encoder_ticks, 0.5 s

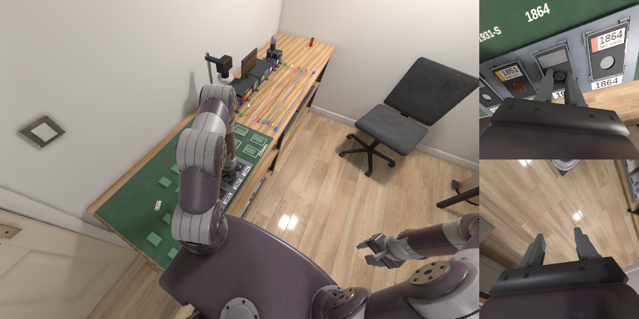R joints 27 28 47 98 3 7 -3, 335 -327 880, 1 0 -100, 46 89 1, 57. L joints 23 43 34 102 -9 0 -132, 348 309 841, 0 0 -100, 88 -48 0, 25. Torso joints 796. Base. Head 31 56. Camera 3 37 1659, 47 29 -83, 52 -85 0
2355,2365,2579,3164,2083,2129,2017,57,2306,2541,2434,3208,1943,2054,548,25,796,0,0,2048,2406,2686

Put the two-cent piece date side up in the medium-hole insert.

2355,2364,2579,3165,2083,2129,2018,57,2317,2539,2390,3247,1966,2063,529,25,795,0,0,2048,2406,2687
